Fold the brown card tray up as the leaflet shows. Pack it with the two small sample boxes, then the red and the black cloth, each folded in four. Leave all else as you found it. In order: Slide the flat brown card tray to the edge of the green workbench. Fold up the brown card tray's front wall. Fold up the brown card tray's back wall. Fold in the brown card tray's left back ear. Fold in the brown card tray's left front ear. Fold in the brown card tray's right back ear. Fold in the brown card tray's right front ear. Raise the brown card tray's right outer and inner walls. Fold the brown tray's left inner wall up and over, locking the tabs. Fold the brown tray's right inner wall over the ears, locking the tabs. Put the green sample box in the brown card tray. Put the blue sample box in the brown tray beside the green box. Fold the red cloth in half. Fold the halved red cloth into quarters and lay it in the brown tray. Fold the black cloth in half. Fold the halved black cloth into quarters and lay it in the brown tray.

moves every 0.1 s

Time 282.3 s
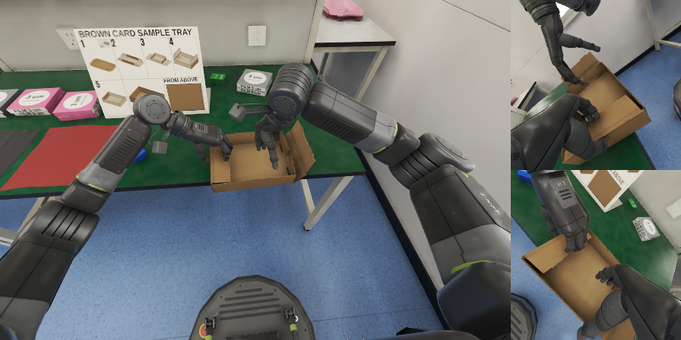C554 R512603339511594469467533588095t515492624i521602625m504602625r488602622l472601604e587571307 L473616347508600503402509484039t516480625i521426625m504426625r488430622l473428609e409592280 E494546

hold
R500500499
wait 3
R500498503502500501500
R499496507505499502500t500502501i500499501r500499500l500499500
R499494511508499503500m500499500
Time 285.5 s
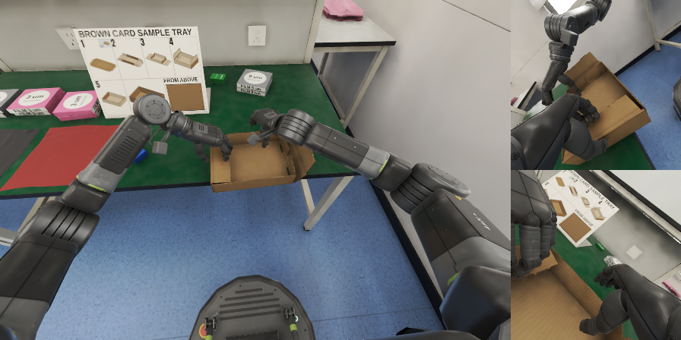C554 R507616373487595528458469585077t515501625i521594626m504593625r488595622l472595607e593584299 L473617346508600503402509484039t516480625i521426625m504426625r488430622l473428609e409592280 E494546

R501516495
R501513494
R501509494
hold
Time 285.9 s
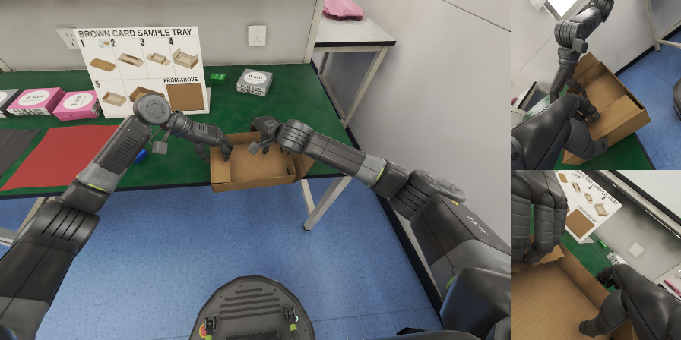C554 R507622371487595528458469585079t515500624i521594626m504594625r488595622l472595607e593588297 L473617346508600503402509484039t516480625i521426625m504426625r488430622l473428609e409592280 E494546

hold
R500499499
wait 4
R500498499
hold
hold
hold
R500499499
R500503498
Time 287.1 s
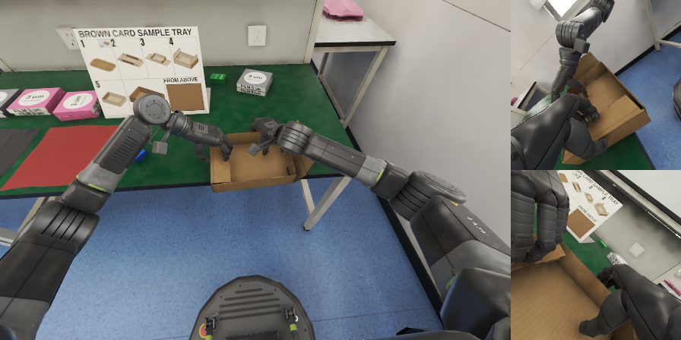C554 R507622371487595528458469585079t515500624i521594626m504594625r488595622l472595607e593588297 L473617346508600503402509484039t516480625i521426625m504426625r488430622l473428609e409592280 E494546

R500508496
R500509497
R501510497
R501511498
